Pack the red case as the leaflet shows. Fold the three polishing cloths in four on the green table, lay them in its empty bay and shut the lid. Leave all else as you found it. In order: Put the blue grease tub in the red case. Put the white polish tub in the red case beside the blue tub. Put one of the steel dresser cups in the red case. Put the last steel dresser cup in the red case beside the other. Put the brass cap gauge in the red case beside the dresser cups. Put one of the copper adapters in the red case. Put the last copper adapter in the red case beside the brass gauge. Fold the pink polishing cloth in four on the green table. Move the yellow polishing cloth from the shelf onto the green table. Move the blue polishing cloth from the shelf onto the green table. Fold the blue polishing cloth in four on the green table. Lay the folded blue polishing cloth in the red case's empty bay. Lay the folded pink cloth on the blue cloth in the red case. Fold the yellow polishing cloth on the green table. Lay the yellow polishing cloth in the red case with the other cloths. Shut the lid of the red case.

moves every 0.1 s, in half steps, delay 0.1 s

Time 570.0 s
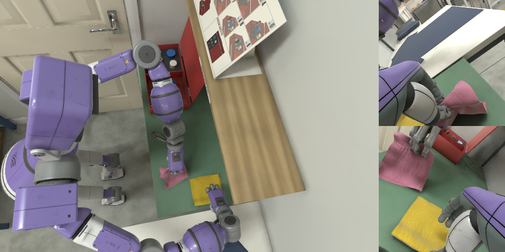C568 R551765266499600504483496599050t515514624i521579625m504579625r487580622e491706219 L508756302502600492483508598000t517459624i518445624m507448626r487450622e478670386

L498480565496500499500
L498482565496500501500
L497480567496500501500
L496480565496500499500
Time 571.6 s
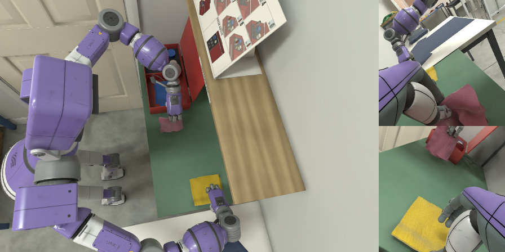C568 R551765266499600504483496599050t515514624i521579625m504579625r487580622e491706219 L505746357503599484483516597000t517459624i518445624m507448626r487450622e441682421

L497500513
L499500504
hold
hold
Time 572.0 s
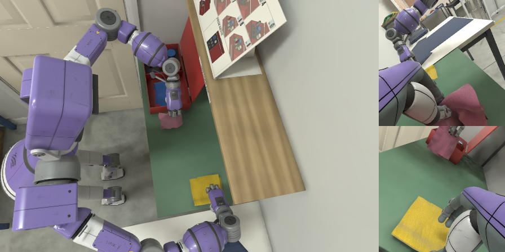C568 R551765266499600504483496599050t515514624i521579625m504579625r487580622e491706219 L505746359503599484483516597000t517459624i518445624m507448626r487450622e439682422

hold
hold
hold
hold
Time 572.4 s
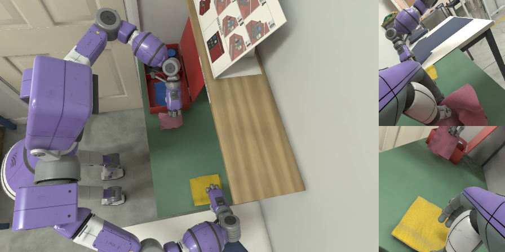C568 R551765266499600504483496599050t515514624i521579625m504579625r487580622e491706219 L505746359503599484483516597000t517459624i518445624m507448626r487450622e439682422

hold
hold
hold
hold
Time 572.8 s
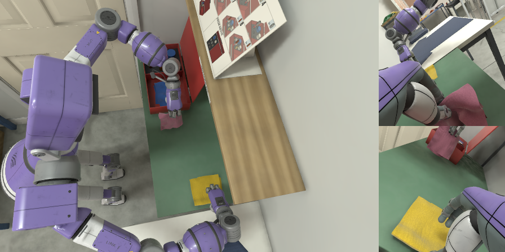C568 R551765266499600504483496599050t515514624i521579625m504579625r487580622e491706219 L505746359503599484483516597000t517459624i518445624m507448626r487450622e439682422

hold
L499502511
L497502521
L493502537
